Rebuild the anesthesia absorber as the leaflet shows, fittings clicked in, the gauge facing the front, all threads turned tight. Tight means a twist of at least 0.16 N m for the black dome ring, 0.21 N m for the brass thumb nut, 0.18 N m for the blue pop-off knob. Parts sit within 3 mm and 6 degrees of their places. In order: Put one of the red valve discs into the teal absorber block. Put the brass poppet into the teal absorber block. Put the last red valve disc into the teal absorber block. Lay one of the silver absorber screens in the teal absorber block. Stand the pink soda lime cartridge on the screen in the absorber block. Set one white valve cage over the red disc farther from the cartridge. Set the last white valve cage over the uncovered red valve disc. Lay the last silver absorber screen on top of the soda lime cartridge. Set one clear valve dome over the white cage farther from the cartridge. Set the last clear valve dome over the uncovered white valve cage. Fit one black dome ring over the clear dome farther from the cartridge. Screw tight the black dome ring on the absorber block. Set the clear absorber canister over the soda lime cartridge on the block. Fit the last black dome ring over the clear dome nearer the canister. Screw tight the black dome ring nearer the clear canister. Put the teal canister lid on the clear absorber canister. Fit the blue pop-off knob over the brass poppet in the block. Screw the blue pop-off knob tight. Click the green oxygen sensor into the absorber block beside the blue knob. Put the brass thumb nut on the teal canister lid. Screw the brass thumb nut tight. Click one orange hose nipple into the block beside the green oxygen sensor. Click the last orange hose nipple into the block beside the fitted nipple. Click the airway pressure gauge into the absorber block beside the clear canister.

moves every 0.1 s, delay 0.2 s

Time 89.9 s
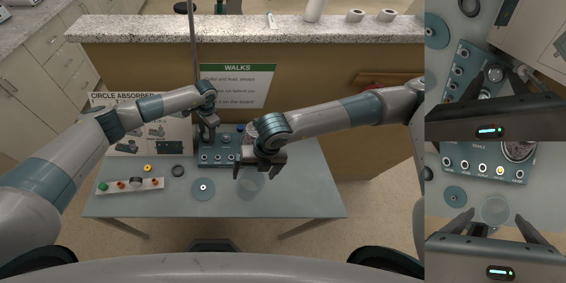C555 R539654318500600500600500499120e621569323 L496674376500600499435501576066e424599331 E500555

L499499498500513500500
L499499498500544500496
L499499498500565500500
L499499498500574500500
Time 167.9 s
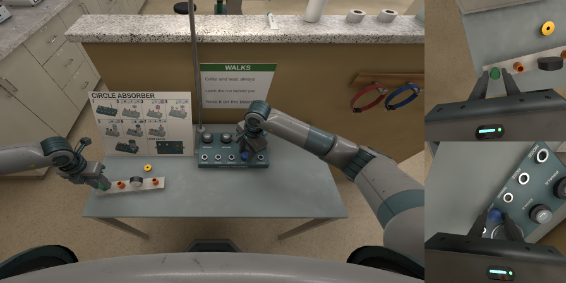C555 R539674351500600500444501583045e611615307 L390680319500600500600500499039e340566267 E500555

R501499499500423501500 L501500499
R501499499500423501500
R501499499500422500500
R501499499500422500500
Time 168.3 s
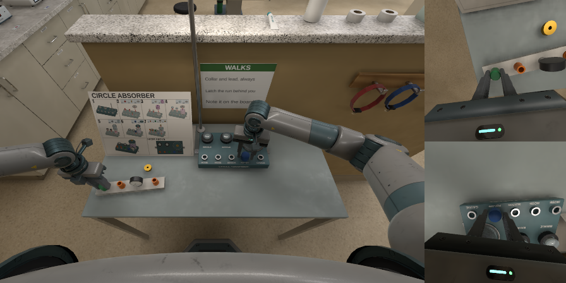C555 R539674351500600500401500511045e614607311 L390681319499600500600501499028e341567268 E500555

R501499499500422500500e503475513
R501499499500423500500 L501499499500500500490
R501499499500423501500
R501499499500423501500
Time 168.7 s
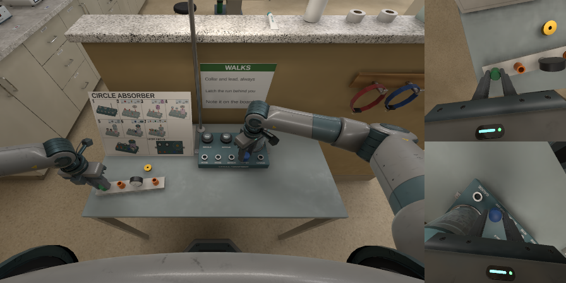C555 R539674351501600500427501431045e616599315 L390681319499600500600501499028e341567268 E500555

R501499499500422500500
R501499499500422500500
R501499499500422500500
R501499499500423500500
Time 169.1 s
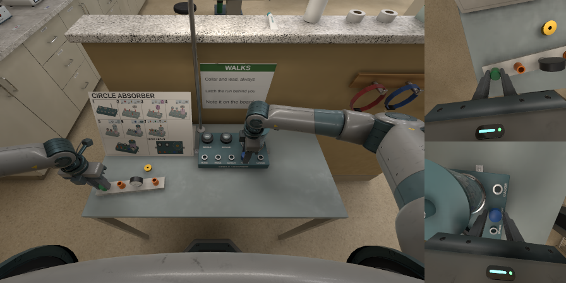C555 R539674351500600501505501400045e616592319 L390681319499600500600501499028e341567268 E500555

R501500499500423500500
R501499499500422500500
R501499499500422500500e496479511
R501499499500422500500
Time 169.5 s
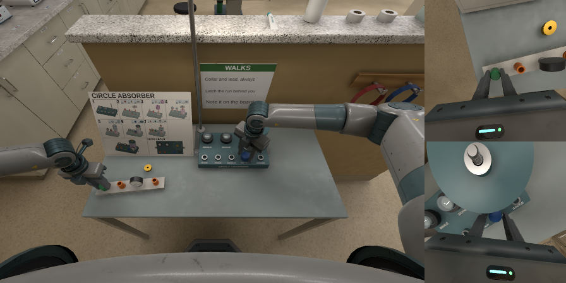C555 R539675351500600500579500439045e616586321 L390681319499600500600501499028e341567268 E500555

R500499499500422500500
R500499499500427500485
R501499499500447500500
R501499499500475500500
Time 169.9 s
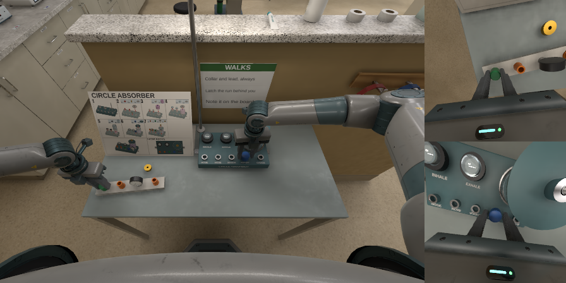C555 R539674350500600500598500521045e616580324 L390681319499600500600501499028e341567268 E500555

R501499499500511500500
R501499499500542500500
R501499499500561500494
R501499499500570500500
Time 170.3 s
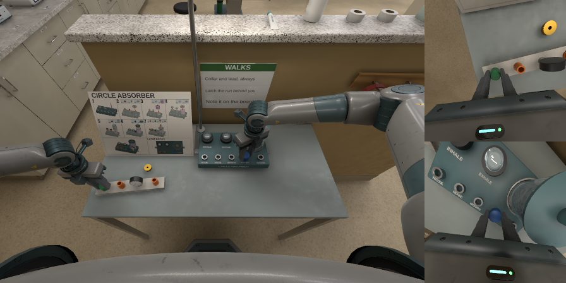C555 R539674350500600500590500543035e615577326 L390681319499600500600501499028e341567268 E500555

R501499499500572500500e501515494
R501499499500573500500
R501499499500574500500
R501499499500574500500
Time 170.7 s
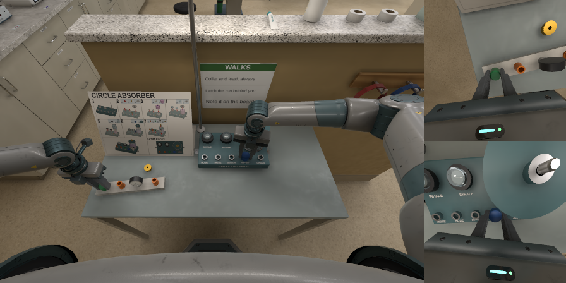C555 R539674350500600500595500469035e616582323 L390681319499600500600501499028e340567268 E500555

R501499499500574500500
R501499499500574500500
R501499499500574500500
R501499499500574500500
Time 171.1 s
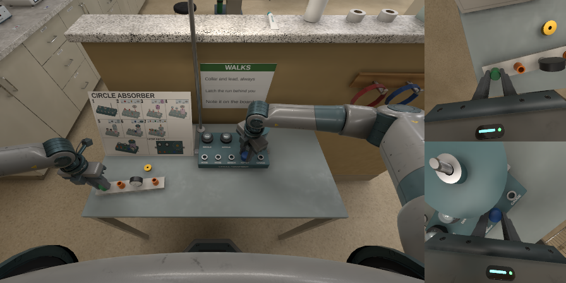C555 R539674350500600500542500409035e616588321 L390681319499600500600501499028e341567268 E500555

R501499499500574500500
R501499499500574501500e498517492
R501499499500574501500
R501499499500574501500
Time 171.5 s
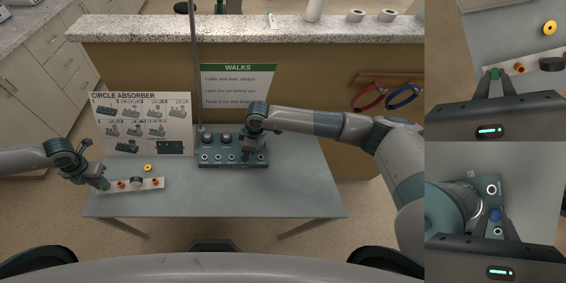C555 R539674350501600500462500408035e616594318 L390681319499600500600501499028e341567268 E500555

R501499499500574500500
R501499499500573500500
R501499499500573500500
R501499499500572500500
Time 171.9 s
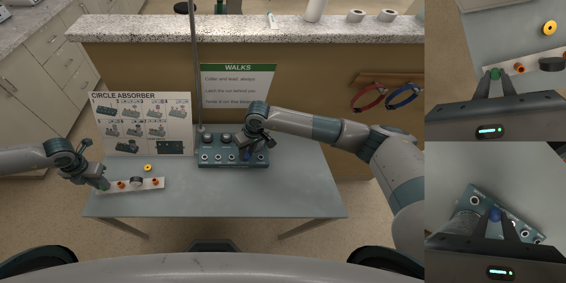C555 R539674350501600500406500465035e616600315 L390681319499600500600501499028e341567268 E500555

R501499499500564500500
R501499499500554500500
R501499499500547500500
R501499499500542500500
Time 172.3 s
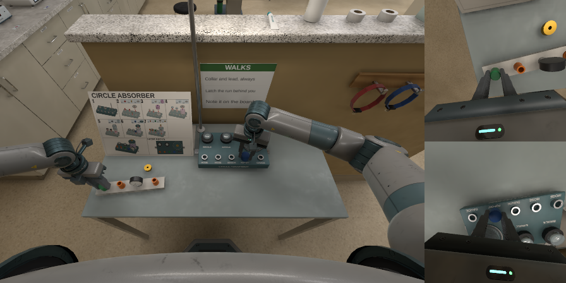C555 R539674350500600500408501539035e614608311 L390681319499600500600501499028e341567268 E500555

R501499499500530500500
R501499499500518500500
hold
hold
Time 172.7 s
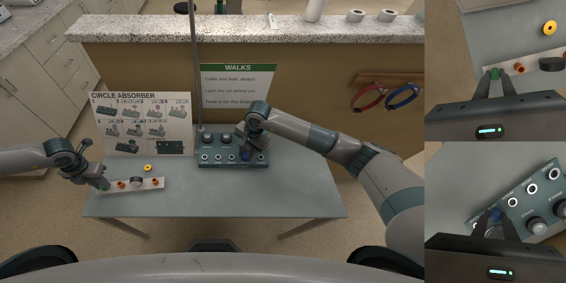C555 R539674351500600499431500572036e613612308 L390681319499600500600501499028e341567268 E500555

hold
hold
R501499499500501500510 L502489499
R501499499500502500500 L505477500
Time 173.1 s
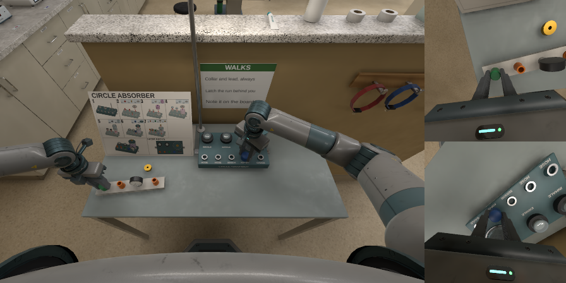C555 R539674351500600500434500575035e612612308 L390681319499600500600501499028e341567268 E500555

L513463503
R501498499 L522455506
R501488499 L534453509
R501477498500495500500 L545455512e508495528
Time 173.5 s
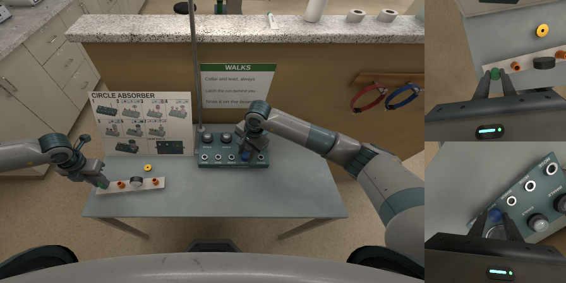C555 R539674351500600499435501576045e612612308 L392673320499600500600501499028e340565267 E500555

R503468497501482500500 L555465513e515501542
R505465495501468500500 L563475514e522506553
R506465492500456500500 L568486513e529509561
R507466490500449500500 L570493513
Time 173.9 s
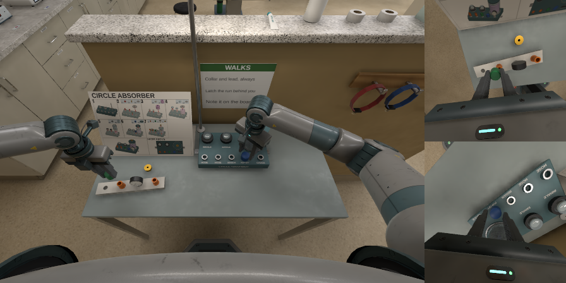C555 R539668350500600500428500569045e613610310 L406660324499600500600501499028e342564274 E500555

R508468488499445500500 L571499512
R509470486499444500500 L571502513
R512474482499444500500 L571503513
R514478477500444500500 L571504512
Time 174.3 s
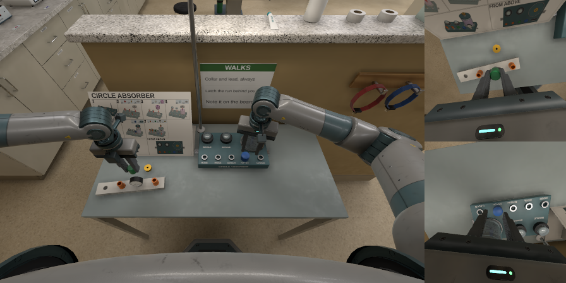C555 R541657347500600500402500520045e617601313 L428658328499600500600501499028e352567293 E500555

R518484470500444500500 L571504512
R521489464500443500503 L571504512e560516550
R526496456499443500500 L571504512501500499500
R528502450499444500500 L571504513
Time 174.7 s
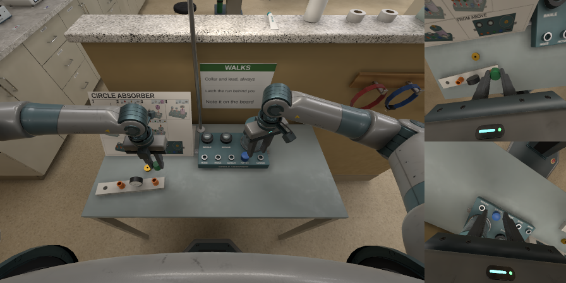C555 R546650340501600501409501459046e624593312 L451660332499600500600501499028e369574312 E500555

R528509446499444500500e535488471 L570505513
R524514446499444500500 L570505513
R515521451499444500500 L570505514
R505526458499445500500 L569504516
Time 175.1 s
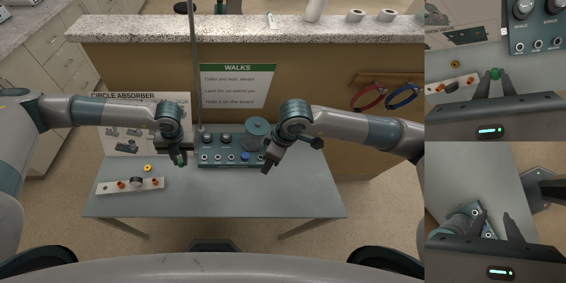C555 R554651324500600501451501413048e634589305 L473662337499600500600501499028e388579326 E500555

R493529469500451500500 L569505517
R485528480500459500500 L568505518
R485520489500473500500 L568506518
R490511495 L566505519
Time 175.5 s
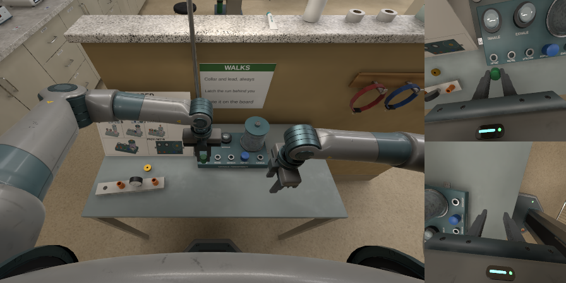C555 R555660312500600501508501400048e639590299 L496664342499600500600501499028e410583335 E500555

L560505518
L551504515
L534502510
hold
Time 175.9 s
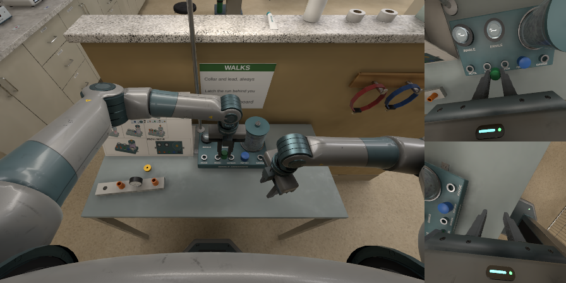C555 R552664310500600500525500403048e636593300 L517666348499600500600501499028e432585338 E500555

hold
hold
hold
hold
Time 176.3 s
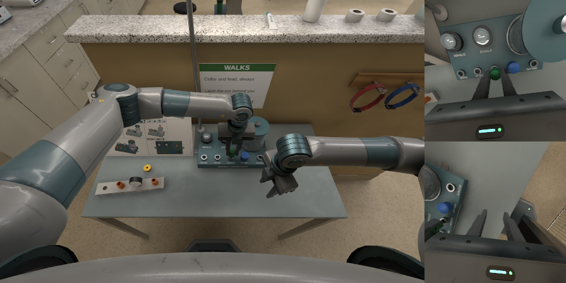C555 R552664310500600500525500403048e636593300 L523667350500600500600500499028e440585338 E500555

R500499499
hold
L498499500
L497499500
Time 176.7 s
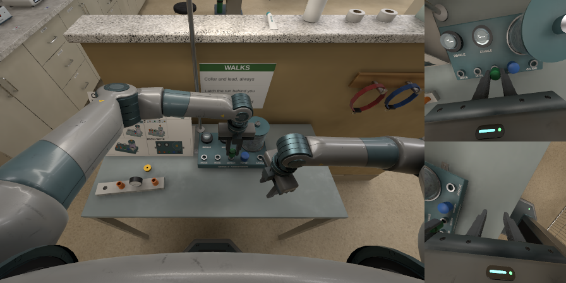C555 R552664310500600500525500403048e636593300 L523667350500600500600500499028e440585338 E500555

hold
hold
hold
L500503499
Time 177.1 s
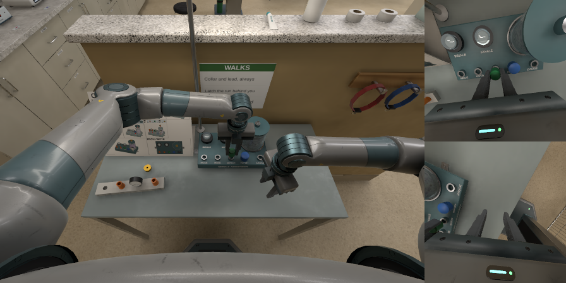C555 R552664310500600500525500403048e636593300 L523667351500600500600500499028e440585338 E500555

L500507498
L500512498
L499514499
L499516499
L499518499
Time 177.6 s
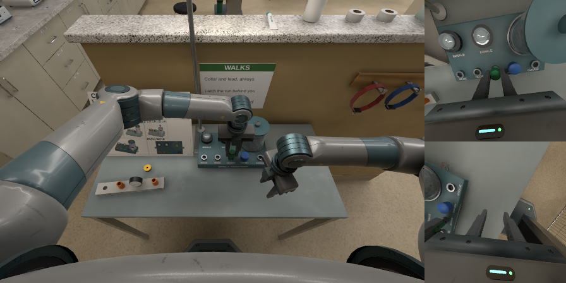C555 R552664310500600500525500403048e636593300 L523669351500600500600500499028e440586338 E500555

L499520498
L499521499
L499522499
hold
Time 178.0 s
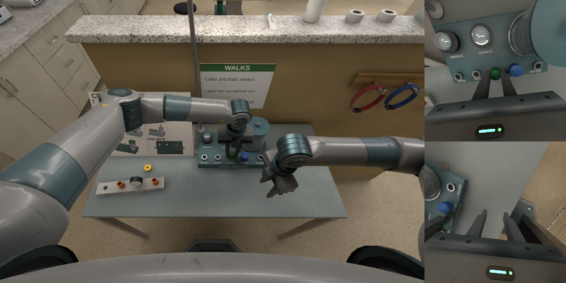C555 R552664311500600501525501403048e636593301 L523673351500600500600500499028e441588338 E500555

hold
hold
L499521498
hold
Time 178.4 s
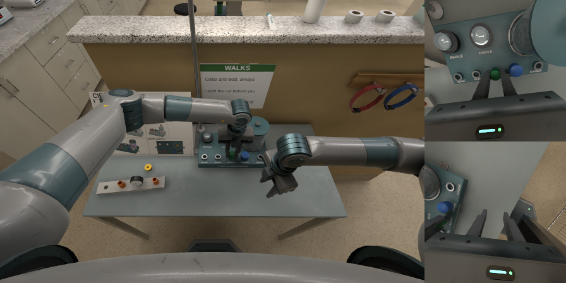C555 R553664311500600501525501403048e637593302 L523673352500600501600500499028e442589339 E500555

L499515498
L499505498
L499499498
L499497498
L499496498
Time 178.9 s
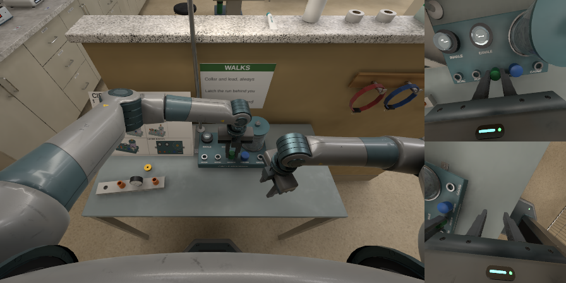C555 R553664311500600500525500403048e636593301 L523673352500600501600500499028e441589338 E500555

hold
hold
hold
hold
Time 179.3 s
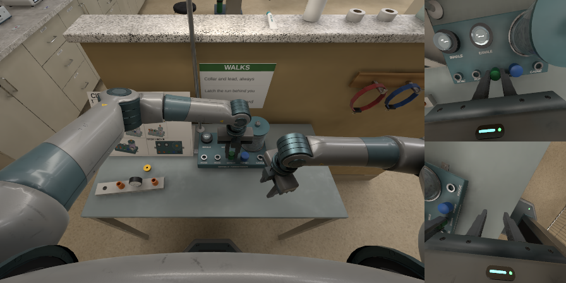C555 R552664310500600500525500403048e636593300 L523673350500600501600500499028e440588337 E500555

L500497498499500500514
L500498498499501500500
L499499498
L498500499500502500500
L498490499
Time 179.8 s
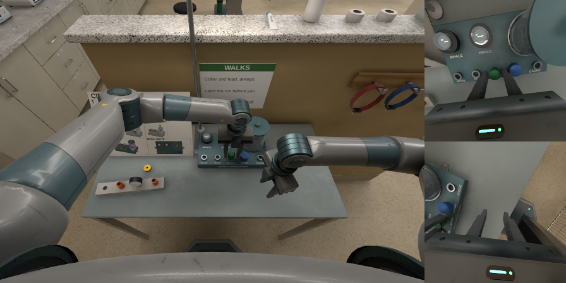C555 R552664310500600500525500403048e636593300 L523672350500600500600500499042e441588337 E500555

L498479499
L495472498
R499497501500498500500 L490473494
R499487509500491499500 L480481483
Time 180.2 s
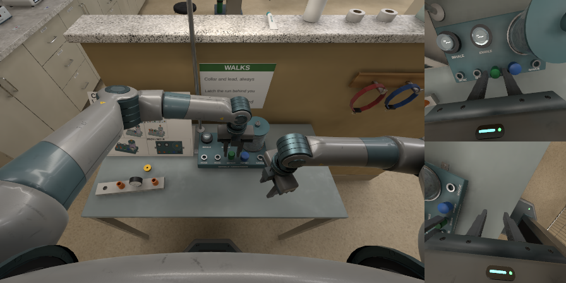C555 R552664310500600500525500403048e636593300 L523669350500600500600500497042e440587338 E500555

R497476521501481497500 L470489471
R493463534502470496500e487467532 L461497461500499501500
R487457542503462495500e480464538 L456501455
R477457547503456495500e472463543 L453503451499499500500
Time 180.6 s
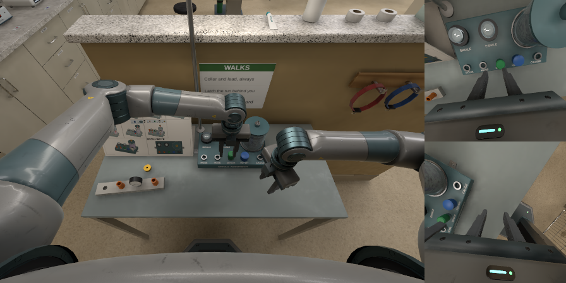C555 R552660314501600501537500407048e635591302 L516663345500600501600500497042e434583339 E500555

R466463547504454495500 L452504449499499500500
R454475544504455496500 L452503449
R444487538505458497500 L452502450499499500497
R437501531504463498500 L451501451
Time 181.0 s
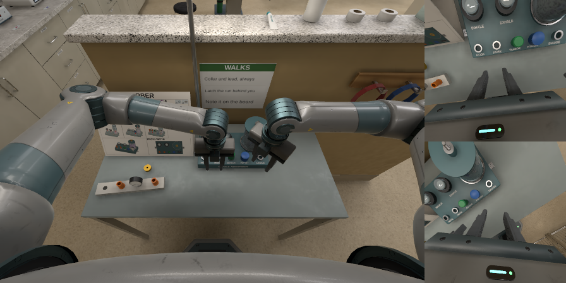C555 R545647329505600506575500434048e627579315 L502664330500600501600500498042e420585336 E500555

R433510525504467498500 L450501452
R431516520504471499500 L449500453
R431519517504473499500 L449498455
R431520516504475500500 L454497460500500501500
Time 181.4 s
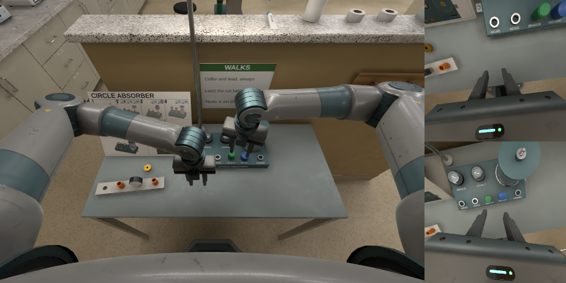C555 R525647340504599511596500470048e610577328 L486664314500600500600500499039e406587331 E500555

R431521516504475500500 L462497466
R431521516504475501500 L475498478
R431521516504475501500
R432521516504475502500
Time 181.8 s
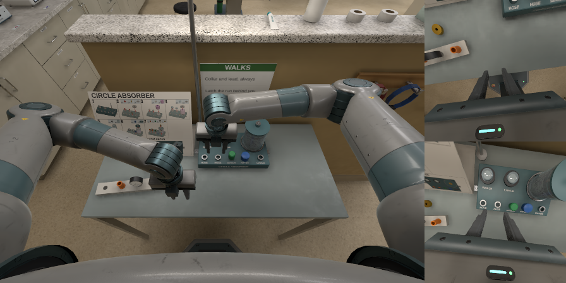C555 R503654346501599516600499499048e590580335 L472664302500600501600500499039e392588324 E500555

R432521516504475502500
R432521515504475502500
R431521515504475502500
R430521513503475502500
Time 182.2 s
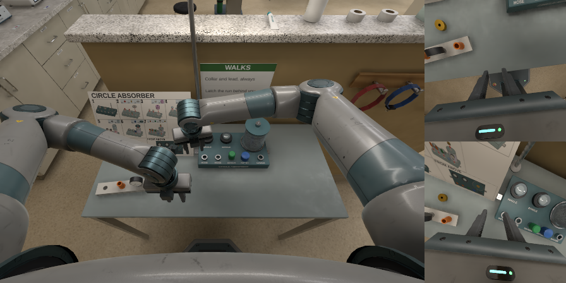C555 R481661351495598518596500527048e571582338 L470664301500600500600500499039e389588322 E500555

R430521510503476503500
R431522503503478503500
R433523495503480503500
R435523483503483503500
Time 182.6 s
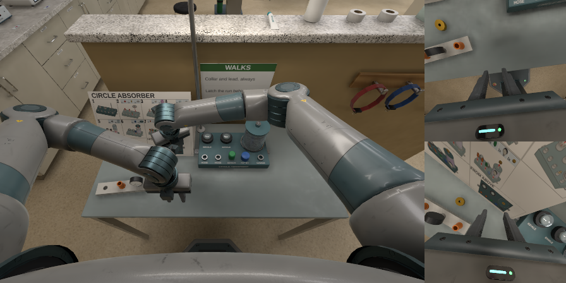C555 R459668356489598519585500552048e551584337 L470664301500600500600500499039e390588322 E500555

R440523474502486502500
R449520467502490502500 L501499498
R460517466501494501500
R476510475
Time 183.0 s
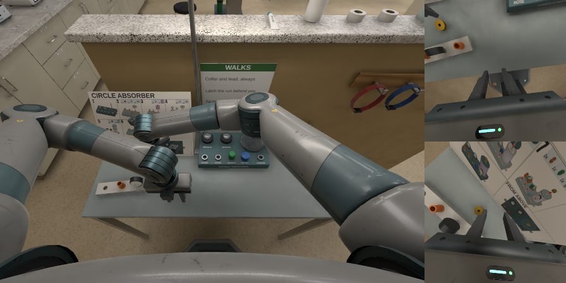C555 R438676351483597518574500567048e533588332 L470664301500600500600500499039e390588322 E500555

R488505485
hold
hold
hold
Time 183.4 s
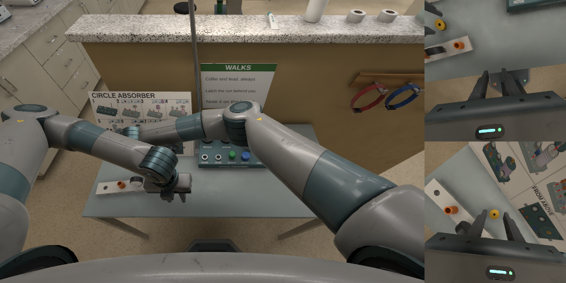C555 R429680344482597518571500570048e524591328 L470664301500600500600500499039e390589323 E500555

hold
hold
hold
R502498499 L502499499
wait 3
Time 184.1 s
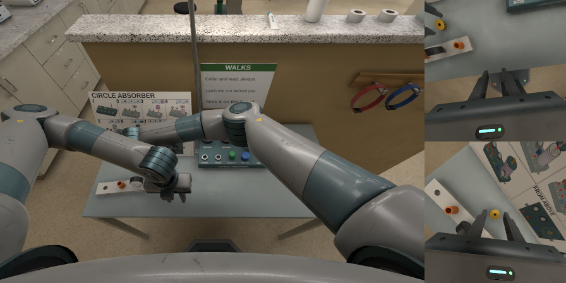C555 R429680343482597518571500570048e523592327 L470664301500600500600500499039e390589323 E500555

hold
R501506499e500508496
R502512499500500500493
R502517498
R502517498
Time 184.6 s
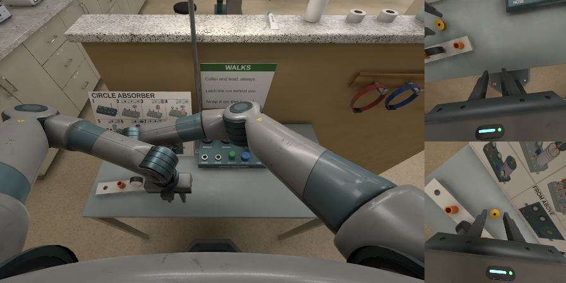C555 R429680343482597518571500570048e523592327 L471664301500600500600500499039e390589323 E500555

R501513498
R501509498
hold
hold
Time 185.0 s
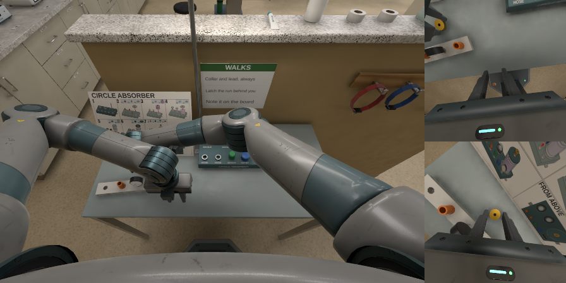C555 R430686343482597518571500570041e523596325 L471664301500600500600500499039e390589323 E500555

L501500499
R501499499500500501484
hold
hold
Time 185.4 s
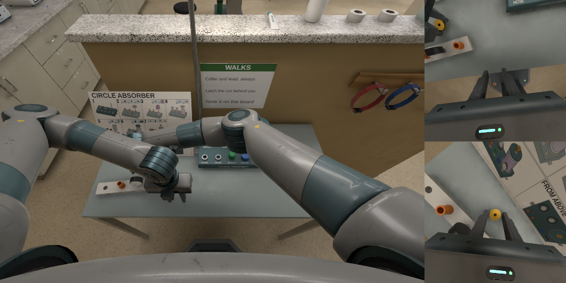C555 R430687343482597518571500570041e523596325 L471664301500600500600500499039e390589323 E500555

hold
R502497500
R505489503501500500493
R509478507501500500504
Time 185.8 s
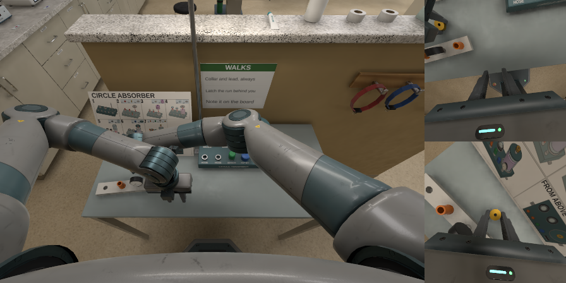C555 R430687343481597518571501570031e523596325 L471664301500600500600500499039e390589323 E500555

R518465516
R527456523 L499499500
R535449529 L491502508
R538446531 L479505517
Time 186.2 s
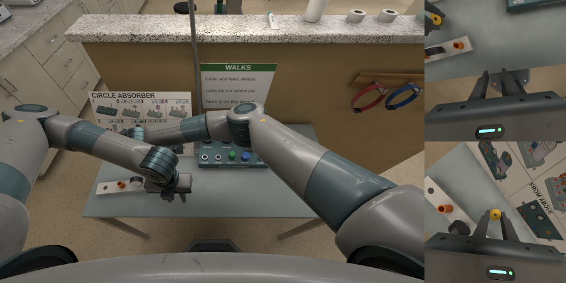C555 R433680346481596519571500570031e526593328 L471664301500600500600500499039e391589323 E500555

R538445532e538468521 L466509528
R538445533 L455512536
R538446533 L450514541
R539446533 L448514542
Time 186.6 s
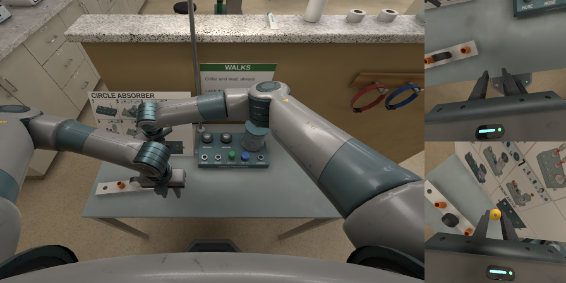C555 R444663356481596519571500570031e538582336 L463666307499600500600501499039e383586319 E500555

R541446532 L453513538
R544447532 L461510532
R548451529 L475506521
R554456525 L487503510
